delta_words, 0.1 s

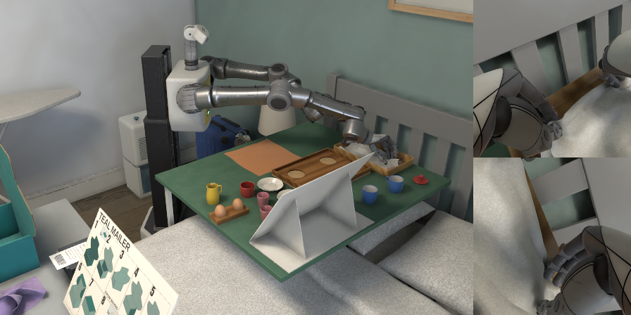R 645 951 1776, 51 82 -26, 70 -22 68, 28, tips 15 29 134, 25 72 135, 7 73 135, -11 73 132. L 546 929 1910, 24 92 -32, -94 13 -31, 0, tips 19 -52 131, 22 -65 136, 6 -58 134, -11 -56 132. Base. Camera 978, -1 47 88, 100 1 0

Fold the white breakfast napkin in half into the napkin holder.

R right 1 down 2 open 1t500500500i499500500m500500500r500500500 L right 0t503472484i499525489m500509495r500499500 B500500500
